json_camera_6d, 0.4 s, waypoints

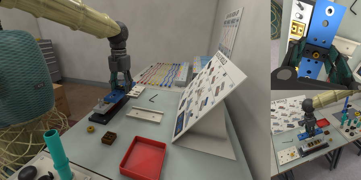R -63 -10 617, 3 91 42, 92 14 -36, 56. Camera 372, -2 -91 -41
{"arm": {"position": [-0.063, -0.010, 0.617], "rotation": [0.380, -0.400, 0.834, 0.925, 0.135, -0.356], "gripper": 0.056}}

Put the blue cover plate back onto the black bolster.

{"arm": {"position": [-0.123, -0.024, 0.638], "rotation": [0.379, -0.398, 0.836, 0.925, 0.141, -0.352], "gripper": 0.046}}
